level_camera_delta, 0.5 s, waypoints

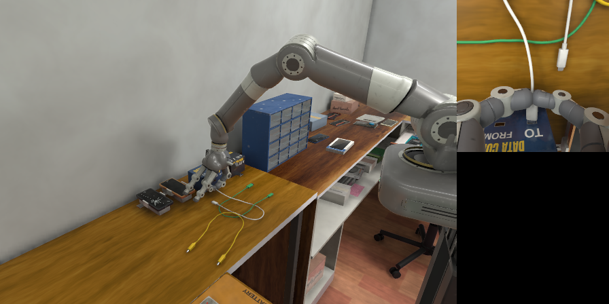R -61 628 1023, -10 99 -4, -70 -10 -71, 0, tips 0 -12 159, 30 126 156, 0 8 161, -30 126 155. Base. Camera 661, 0 41 91, 100 1 0

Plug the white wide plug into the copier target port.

R497499502500500500500t500508495i500503497m500487492r500501500 B500500500
